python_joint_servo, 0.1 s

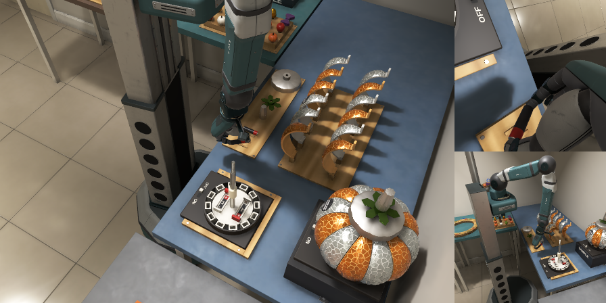R joints 49 67 123 7 119, 251 -186 71, 43 31 -85, -88 -5 -47, 30, tips 15 15 124, 15 76 125, 6 44 63. Torso joints 935. Base. Camera 454 -894 978, -19 58 -79, 95 31 0
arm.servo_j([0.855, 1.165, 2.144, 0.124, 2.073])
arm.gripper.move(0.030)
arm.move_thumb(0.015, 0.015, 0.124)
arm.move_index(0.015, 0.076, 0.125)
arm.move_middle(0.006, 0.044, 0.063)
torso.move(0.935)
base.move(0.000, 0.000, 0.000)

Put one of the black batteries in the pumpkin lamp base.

arm.servo_j([0.953, 1.149, 2.218, -0.155, 1.824])
arm.gripper.move(0.015)
arm.move_thumb(0.015, 0.027, 0.122)
arm.move_index(0.016, 0.064, 0.124)
arm.move_middle(0.006, 0.045, 0.063)
base.move(0.000, 0.000, -0.001)
